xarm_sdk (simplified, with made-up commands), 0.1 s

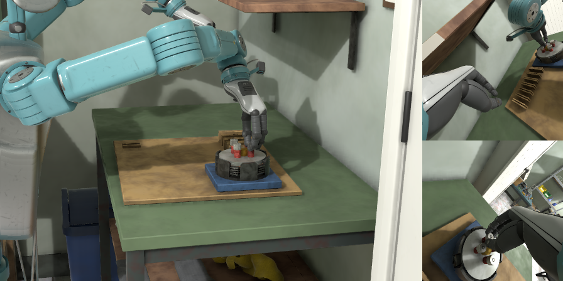R 580 -317 103, 0 1 -100, -6 -100 -1, 8, tips 13 36 124, 24 58 125, 6 60 126. L 622 25 236, 13 -12 -98, -73 66 -17, 1, tips 16 -35 124, 16 -59 125, 7 -43 74. Base. Camera -153 -1614 561, 42 86 -29, 90 -44 1
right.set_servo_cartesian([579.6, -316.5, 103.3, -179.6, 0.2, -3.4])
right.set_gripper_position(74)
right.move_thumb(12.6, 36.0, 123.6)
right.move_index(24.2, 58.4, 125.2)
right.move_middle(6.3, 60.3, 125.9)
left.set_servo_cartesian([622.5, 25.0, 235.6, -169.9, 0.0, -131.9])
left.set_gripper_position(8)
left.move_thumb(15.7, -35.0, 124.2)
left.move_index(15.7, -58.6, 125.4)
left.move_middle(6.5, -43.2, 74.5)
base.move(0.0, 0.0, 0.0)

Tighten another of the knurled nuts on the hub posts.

right.set_servo_cartesian([579.8, -316.1, 103.6, -179.6, 0.2, -3.4])
right.set_gripper_position(88)
right.move_thumb(12.1, 35.5, 123.5)
right.move_index(24.0, 59.0, 124.9)
right.move_middle(6.3, 60.6, 125.5)
left.set_servo_cartesian([622.5, 25.2, 235.5, -169.9, 0.0, -131.9])
left.set_gripper_position(12)
left.move_thumb(15.6, -34.4, 124.3)
left.move_index(15.6, -58.7, 125.4)
left.move_middle(6.8, -43.3, 74.0)
base.move(0.1, 0.0, 0.0)
